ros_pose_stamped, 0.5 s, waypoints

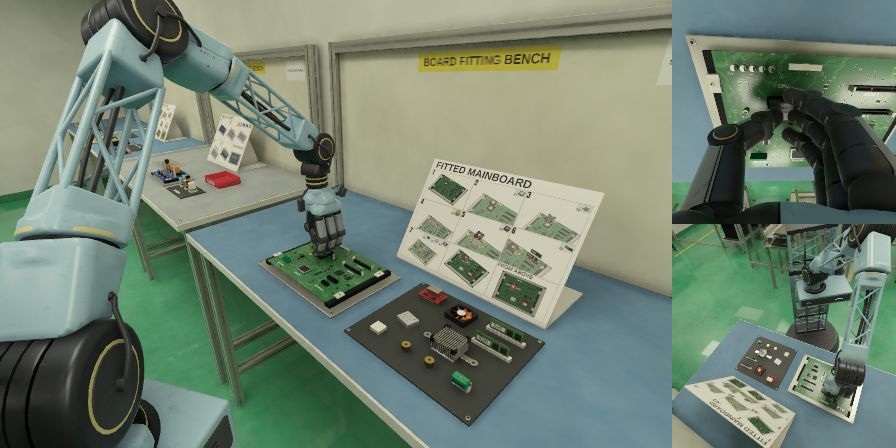R 756 -32 48, -3 -3 -100, -54 -84 4, 5, tips 0 -13 175, 30 8 177, 0 15 179, -30 8 177. Base. Camera -105 -378 527, 86 30 -41, 31 -95 -5
pose: {position: {x: 0.7562, y: -0.0321, z: 0.0476}, orientation: {x: 0.960, y: -0.279, z: -0.010, w: 0.018}}
gripper: {position: 0.0048}
thumb: {thumb_x: 0.0000, thumb_y: -0.0130, thumb_z: 0.1754}
index: {index_x: 0.0303, index_y: 0.0076, index_z: 0.1770}
middle: {middle_x: 0.0000, middle_y: 0.0152, middle_z: 0.1790}
ring: {ring_x: -0.0303, ring_y: 0.0084, ring_z: 0.1771}
base: {forward: 0.0000, left: 0.0000, turn_left: 0.000}

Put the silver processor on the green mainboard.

pose: {position: {x: 0.7564, y: -0.0318, z: 0.0455}, orientation: {x: 0.960, y: -0.280, z: -0.010, w: 0.017}}
gripper: {position: 0.0117}
thumb: {thumb_x: 0.0000, thumb_y: -0.0191, thumb_z: 0.1753}
index: {index_x: 0.0303, index_y: 0.0174, index_z: 0.1780}
middle: {middle_x: 0.0000, middle_y: 0.0172, middle_z: 0.1779}
ring: {ring_x: -0.0303, ring_y: 0.0168, ring_z: 0.1780}
base: {forward: 0.0000, left: 0.0000, turn_left: -0.001}
